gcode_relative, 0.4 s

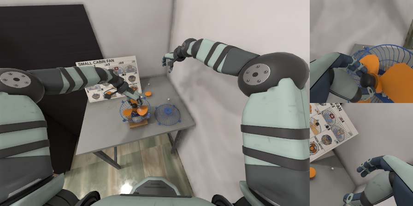R 699 -57 299, 19 9 -98, 84 49 21, 48, tips 13 8 105, 20 69 105, 5 69 105, -9 34 55. L 523 127 157, 0 1 -100, 15 99 1, 30, tips 11 -18 104, 20 -60 105, 5 -60 105, -8 -34 49. Base. Camera 135 3 620, 66 1 -75, 2 -100 0

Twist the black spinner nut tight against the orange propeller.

T1 G91 G1 X-0.2 Y0.7 Z0.1 A0.0 B0.0 C0.0 S48.7
T2 G91 G1 X0.8 Y1.2 Z0.6 A-0.2 B-0.4 C49.6 S26.1
T2 M100 (thumb) 1.3 -0.5 0.4
